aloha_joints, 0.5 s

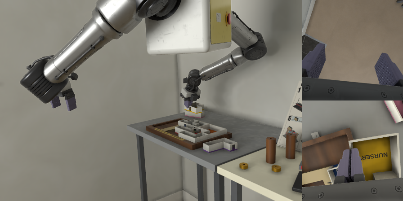R joints -49 52 20 106 -150 47 53, 243 -604 114, 35 -29 -89, -63 -78 0, 2. L joints 54 11 -61 77 56 -91 134, 561 1 233, 0 -16 -99, -98 18 -3, 94. Torso joints 686. Base. Camera -282 861 462, 45 -87 -20, -89 -44 -6
[0.937, 0.185, -1.073, 1.336, 0.974, -1.586, 2.331, 1.00, -0.858, 0.904, 0.345, 1.853, -2.611, 0.825, 0.927, 0.02, 0.686, 0.000, 0.000, 0.000]

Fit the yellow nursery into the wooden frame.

[0.937, 0.185, -1.073, 1.335, 0.974, -1.586, 2.331, 1.00, -0.960, 1.135, 0.235, 1.862, -2.348, 0.508, 0.420, 0.00, 0.687, 0.000, 0.000, 0.000]
